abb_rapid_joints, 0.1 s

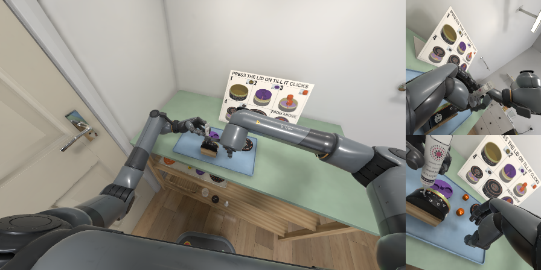R joints 59 48 -64 112 -142 95 -92, 495 -75 883, -6 -7 -100, 95 -32 -3, 36, tips 17 21 124, 26 73 125, 6 73 124, -13 40 67. L joints 21 17 -1 83 109 -84 14, 530 55 961, -60 -80 5, -80 60 -1, 14, tips 17 -29 124, 25 -60 126, 6 -59 124, -14 -43 57. Torso joints 649. Base. Camera 127 11 1401, 65 9 -75, 14 -99 0
T_ROB_R: MoveAbsJ [59.4,48.2,-64.3,111.8,-141.6,94.7,-92.2], vmax, fine, tool0;
T_ROB_R: g_MoveTo 35.9;
T_ROB_R: Set_thumb [16.9,20.7,123.7];
T_ROB_R: Set_index [25.9,73.0,125.0];
T_ROB_R: Set_middle [5.6,73.3,124.4];
T_ROB_R: Set_ring [-13.1,40.3,66.6];
T_ROB_L: MoveAbsJ [21.2,17.0,-1.2,83.0,109.0,-83.8,14.2], vmax, fine, tool0;
T_ROB_L: g_MoveTo 14.0;
T_ROB_L: Set_thumb [16.7,-29.4,123.9];
T_ROB_L: Set_index [24.7,-60.4,125.9];
T_ROB_L: Set_middle [5.6,-59.5,124.2];
T_ROB_L: Set_ring [-13.6,-43.0,56.9];
Set_torso [649.0];
Set_base [0.0,0.0,0.0];

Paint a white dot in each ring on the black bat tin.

T_ROB_R: g_MoveTo 36.3;
T_ROB_R: Set_thumb [17.1,20.5,123.6];
T_ROB_R: Set_index [25.8,73.3,125.0];
T_ROB_R: Set_middle [5.6,73.5,124.5];
T_ROB_R: Set_ring [-13.1,40.3,66.0];
T_ROB_L: MoveAbsJ [21.0,16.9,-1.4,83.0,108.9,-83.7,14.0], vmax, fine, tool0;
T_ROB_L: g_MoveTo 0.5;
T_ROB_L: Set_thumb [18.2,-41.7,120.7];
T_ROB_L: Set_index [23.8,-52.3,123.5];
T_ROB_L: Set_middle [5.6,-53.9,121.9];
T_ROB_L: Set_ring [-13.6,-43.0,57.0];
